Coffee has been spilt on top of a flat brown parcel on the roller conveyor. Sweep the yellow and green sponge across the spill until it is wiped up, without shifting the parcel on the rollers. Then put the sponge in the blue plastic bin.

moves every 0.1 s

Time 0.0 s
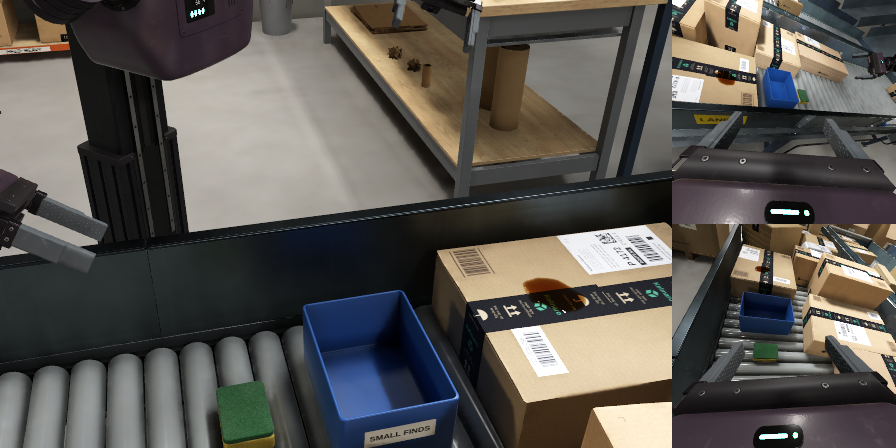C533 R435608407587550501519469407110e356519462 L537588523481551416406467501110e518580645

R499499501 L499499501
R499502501 L499502501
R500509501e500510499 L499509502e500510500
R500517501e500518500 L499518502e500519500
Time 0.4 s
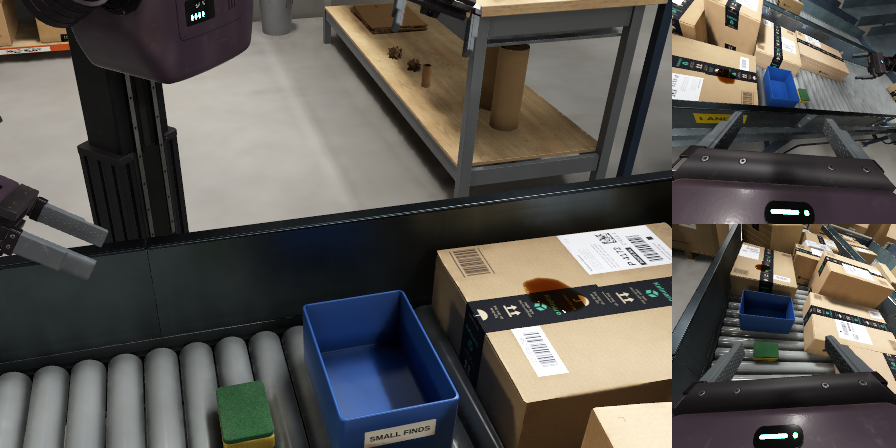C533 R435611407587550501519469407110e356521461 L536592523481551416406467501110e518581645

R500522502e500523499 L500523501e500523500
R499523501e501523497 L500524501e500522500
R499524501e501523497 L499524501e499522500
R499521501e500521499 L499521501e500521500
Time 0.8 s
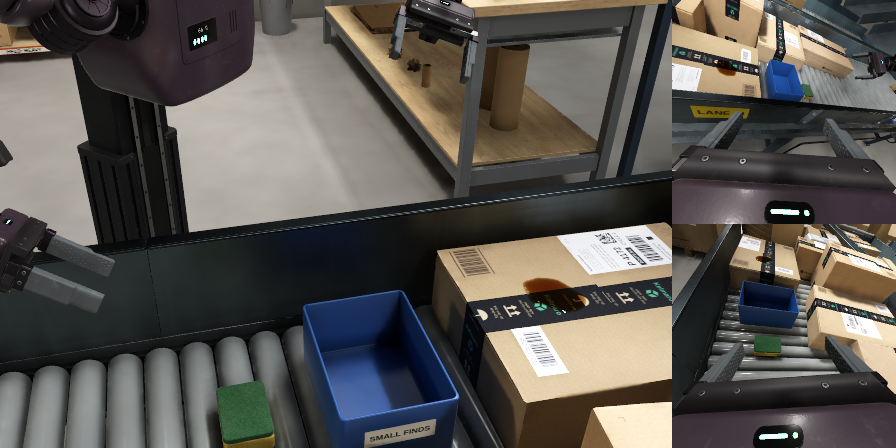C533 R435622407587550502519469407110e356531461 L536602523481551416406467501110e518591645

R499516501e500519501 L499516502e501520499
R499509501e500514504 L499509502e502517497
hold
hold
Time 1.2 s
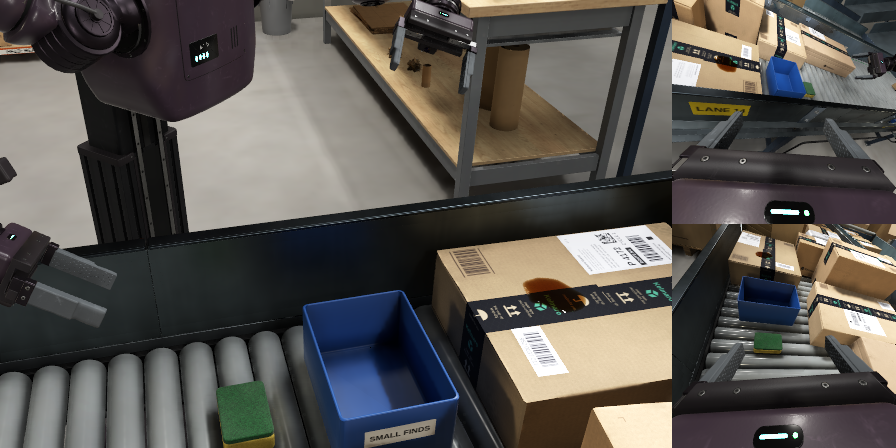C533 R435625407587550501519469407110e356536462 L536606523481551416406467501110e518597645

hold
hold
hold
Re496504502
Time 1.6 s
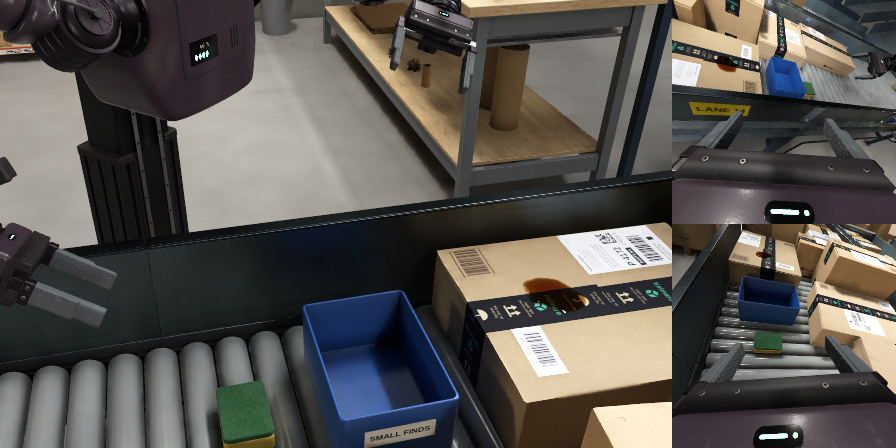C533 R435626407587550501519469407110e356536462 L536606523481551416406467501110e518597645

Re488510506
Re483515509
Re482517509
Re483518509
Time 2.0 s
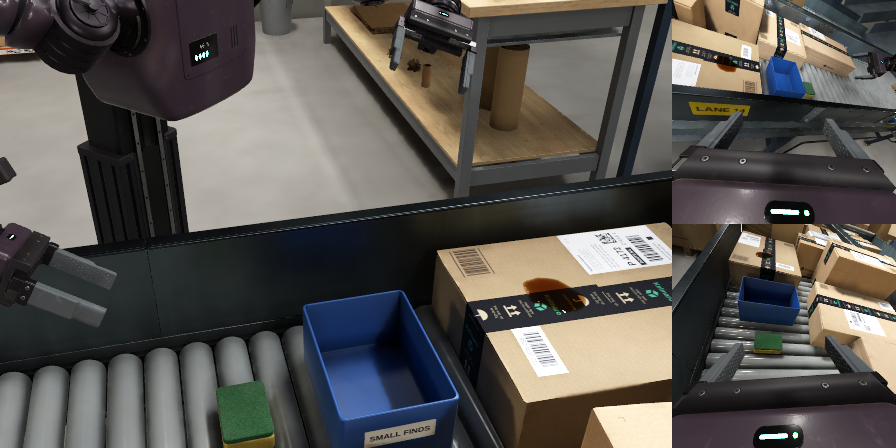C533 R435625407587549501519469407110e350542466 L536606523481551416406467501110e518597645

Re485519508 L500500501
Re486520508
Re487520507
Re488521506
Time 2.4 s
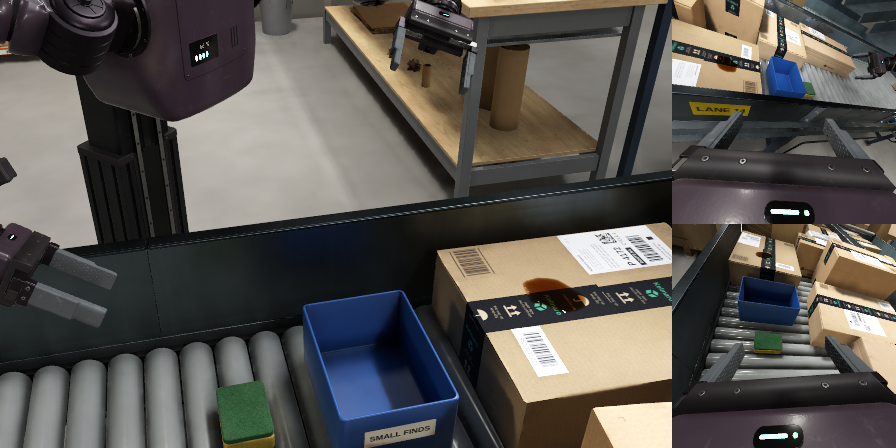C533 R435626407587549501519469407110e343550470 L537606523481551416406466501110e519597644

Re489523505
Re490523505
R502501502500503500485e492520506
R508505504503509501500e493515507
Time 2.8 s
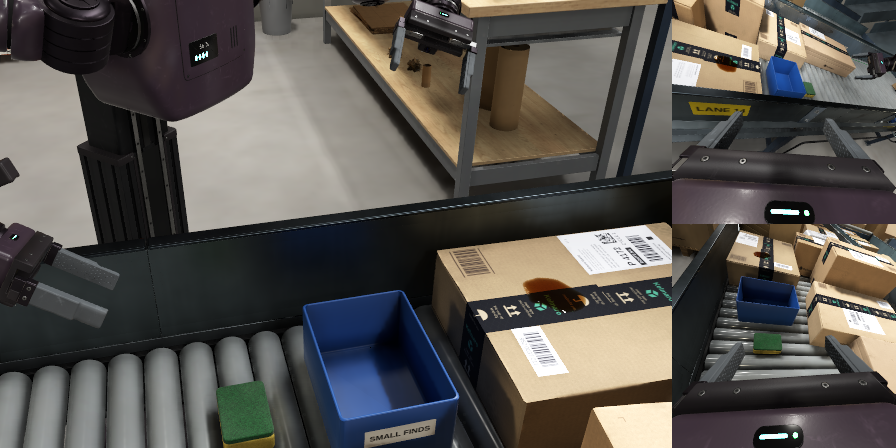C533 R436626407587549499516470406110e339560473 L536606523481551416406467501110e519597644

R512509507505515502500e495510508
R513510508505517502500e496507508
R513510507505517501500
R513510507505517501500
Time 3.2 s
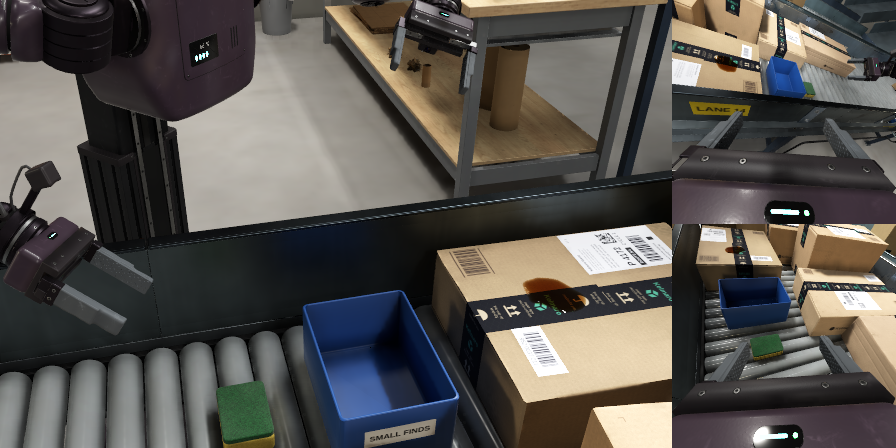C533 R442631410583552482492478403095e337564476 L537606523481551416406467501110e519597644

R512511507505517501500
R512511506505517501500
R512512507505517502500
R511513507505517502500e503509489
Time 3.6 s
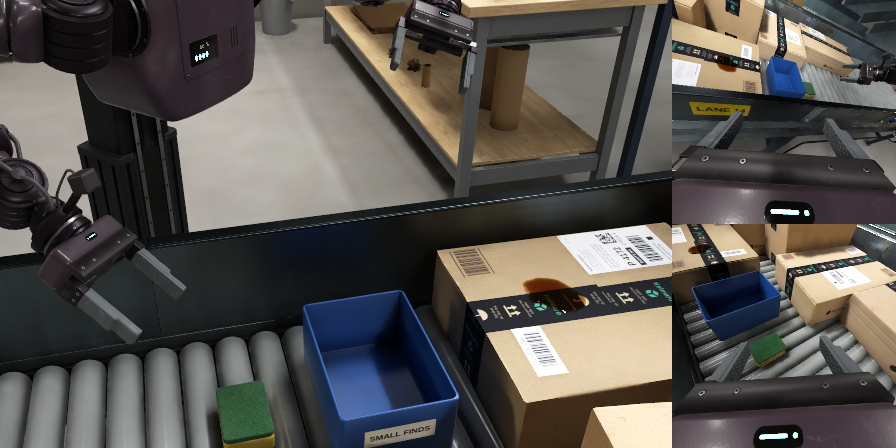C533 R447637412575556465468485406095e337566474 L537606523481551416406467501110e519597644

R511512507505517501500
R510512507505517501500
R510513507505517502500
R511514507505517501500
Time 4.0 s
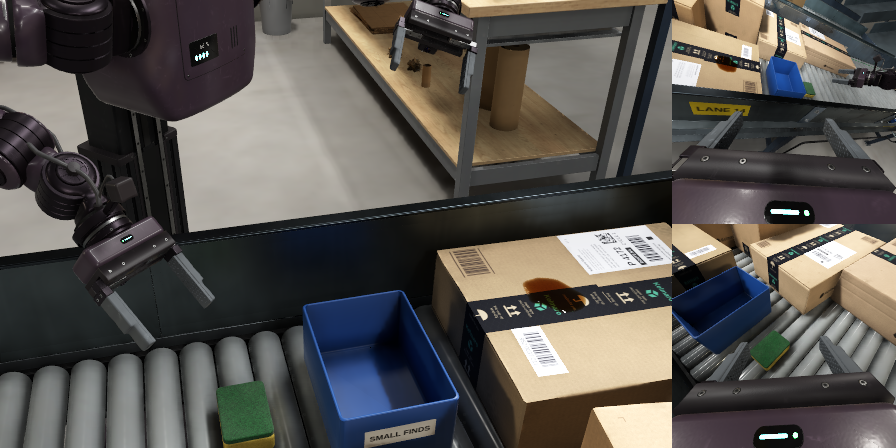C533 R453642415563561452445491417095e339569467 L537606523481551416406467501110e519597644

R511515508505517501500
R511516508505518502500
R511516509506518502500
R511516509506517502500
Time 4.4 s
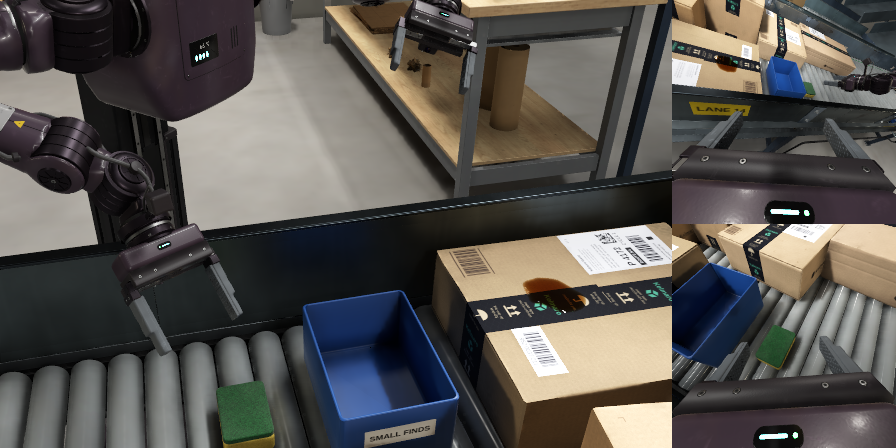C533 R458650419548567443425497434095e349574451 L537606523481551416406467501110e519597644

R510516508505516502500
R508515508504515501500
R507513507504514501500
R507512506504514501500
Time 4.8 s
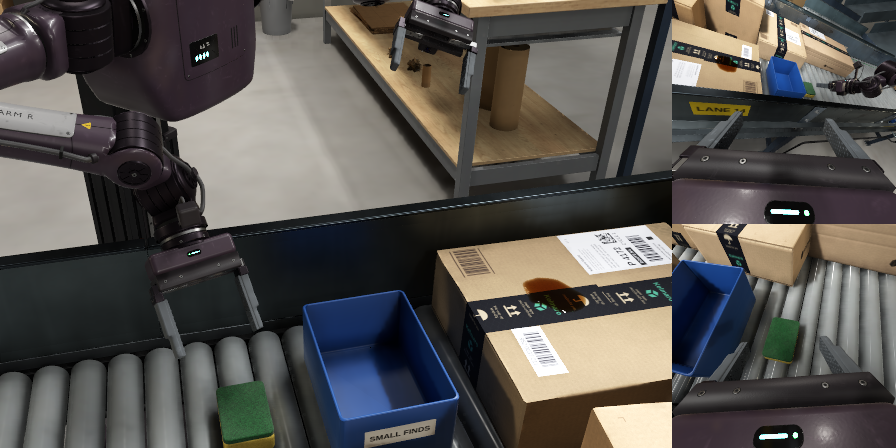C533 R462656422534571439413499451095e368580434 L537606523481551416406467501110e518597644

R507513506504514501500e573504470
R508514508505514501500e575497478
R507513507505514502500e576482486
R505512505504514502500e570475494
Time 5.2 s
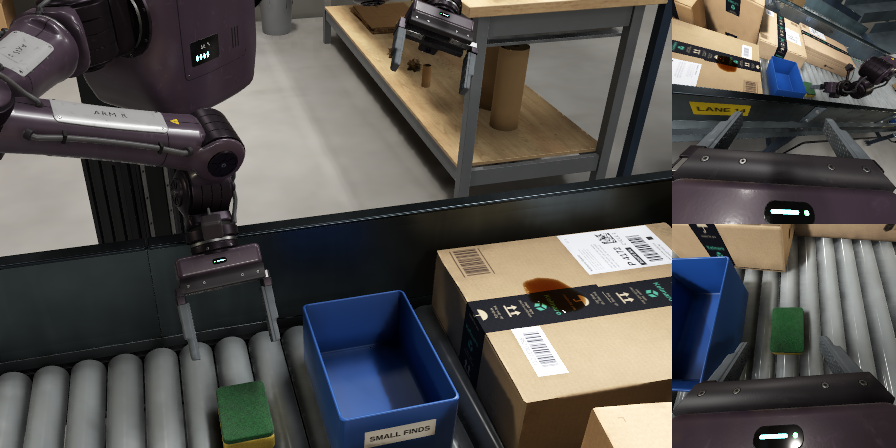C533 R466662425521576438405501469095e399578424 L537606523481551416406466501110e518597645

R502506501501510502500e548481500
R498503501e522492501
hold
hold
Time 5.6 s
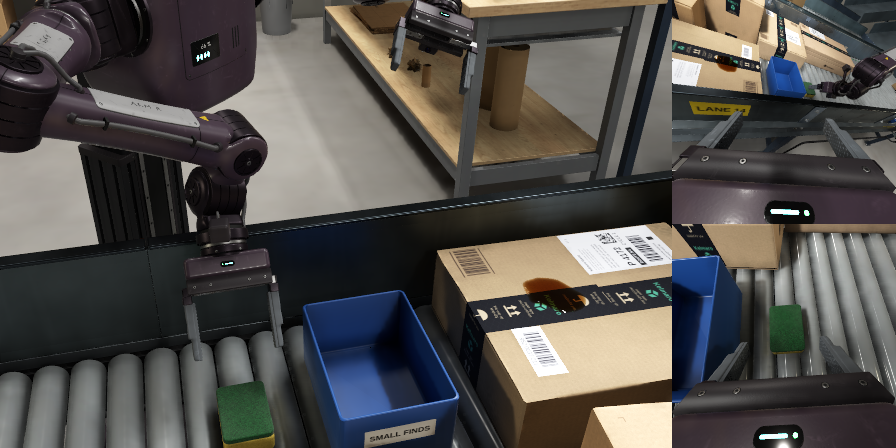C533 R467663425516576437403500475095e411573424 L537606523481551416406467501110e518597645

hold
hold
R501507494
R501515488500501500500
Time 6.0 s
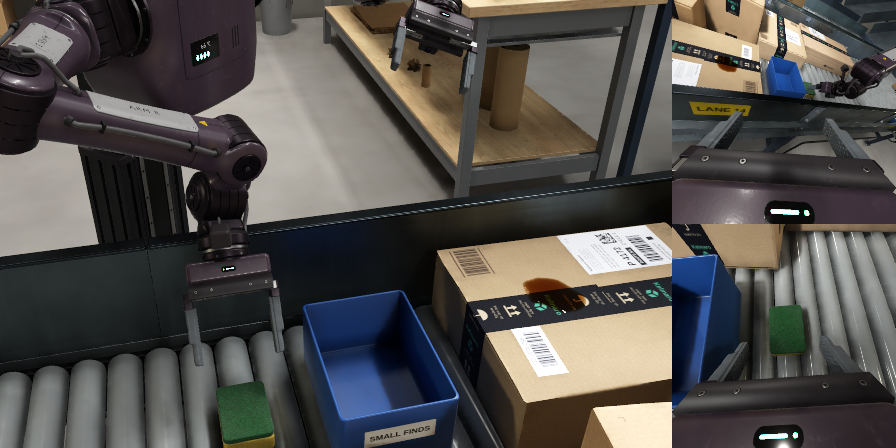C533 R467666423515576437403499476095e410573424 L537606523481551416406466501110e518597645

R501519483
R503520482
R502521483501500499500e486512499
R502519484e485515500
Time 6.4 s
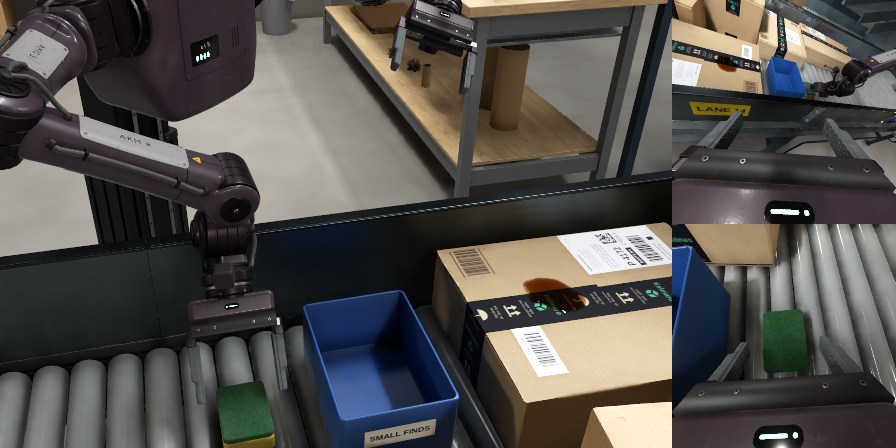C533 R468675415515577438403500477095e406577424 L537606523481551416406467501110e518597645

R501515486500501499500e491513500 Le500501499
R501511490e496508501
R500506495500500500500
hold
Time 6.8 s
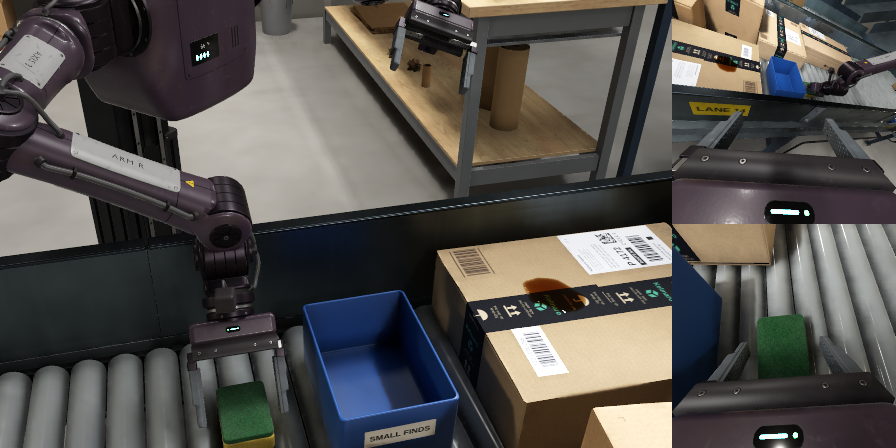C533 R468679411514577437403500477095e404581424 L537606523481551416406466501110e518597645

hold
hold
hold
hold
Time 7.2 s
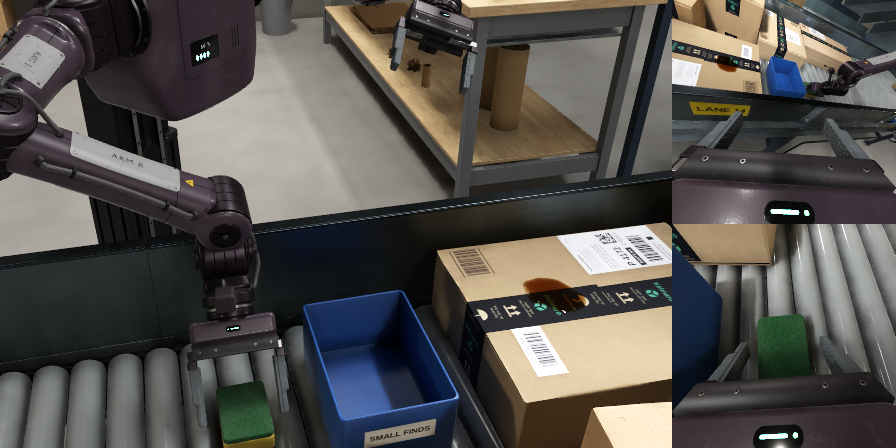C533 R469679411514577437403500477095e404581424 L537606523481551416406466501110e518597645

R499499501
hold
R499498501
hold
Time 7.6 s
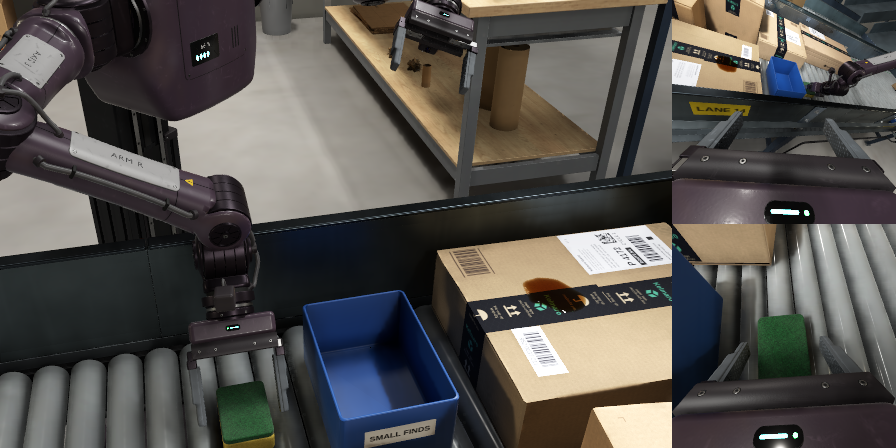C533 R468679412515577437403500477095e403581424 L537606523481551416406466501110e518597645

hold
hold
R499500501500500500460
R499500501500500500460
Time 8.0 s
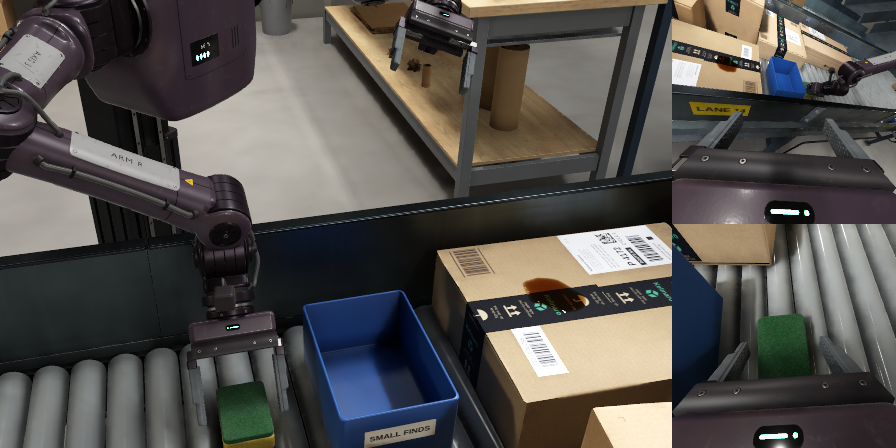C533 R468679412514577437403500477095e403581424 L537606523481551416406466501110e518597645

R500499500500500500460
R500499500
R499499501500500500460
R499500501500500500466
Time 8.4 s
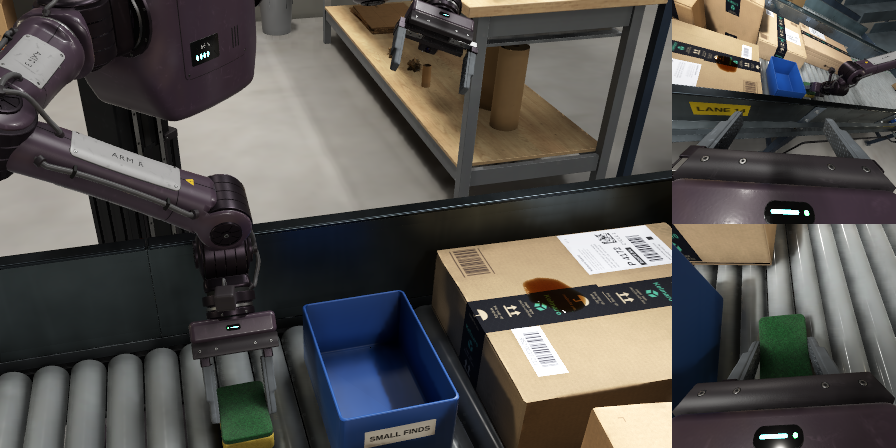C533 R469679412514577437403500477057e404581424 L537606523481551416406466501110e518597645

hold
hold
hold
hold
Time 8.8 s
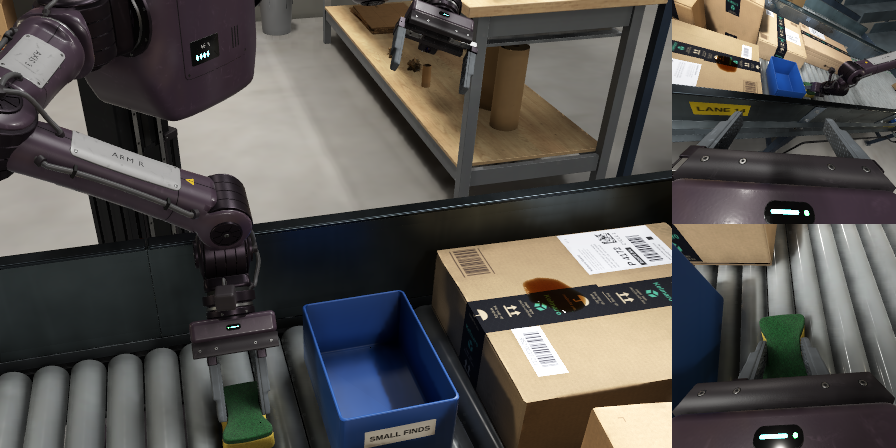C533 R469679412514577437403500477045e404581424 L537606523481551416406467501110e518597645

R499493501500498500500
R499482502500496500500
R499469503500494500500
R499458504500492500500
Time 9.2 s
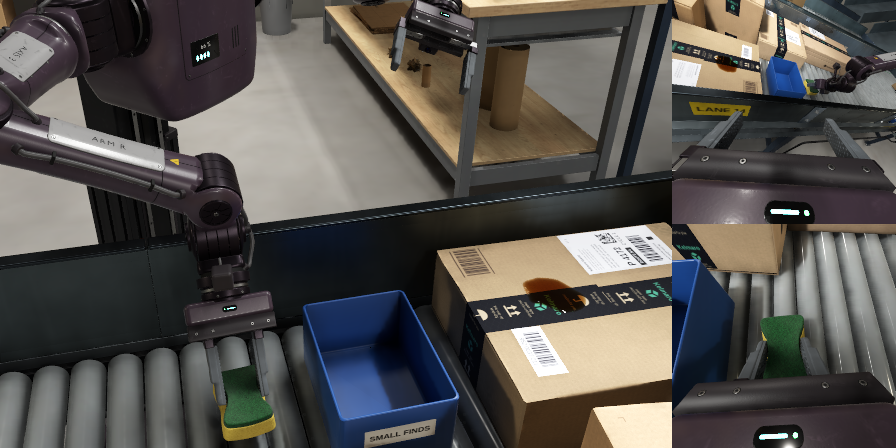C533 R469669413519577439405500470044e398579424 L537606523481551416406466501110e518597645

R501453505500490500500
R505450506500489500500
R513452510500489500500
R523457514499489500500
